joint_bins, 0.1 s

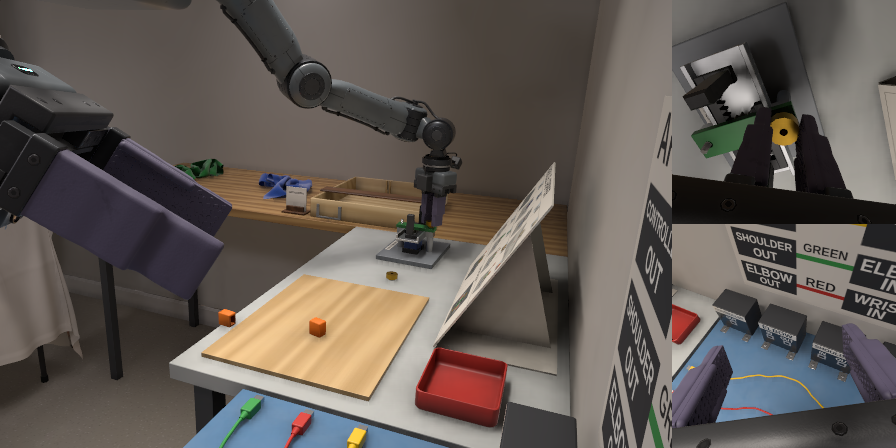R joints -21 117 -54 127 45 -5 -106, 374 -435 1178, 79 27 -55, 38 -92 9, 94. L joints 22 28 28 44 -44 -73 -126, 454 589 916, 0 0 -100, 75 -66 0, 23. Torso joints 735. Base. Camera 506 -677 1263, -22 94 -28, 97 23 3

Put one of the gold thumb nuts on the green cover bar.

128 128 128 128 128 128 128 255 130 135 115 122 115 138 103 0 128 128 128 128
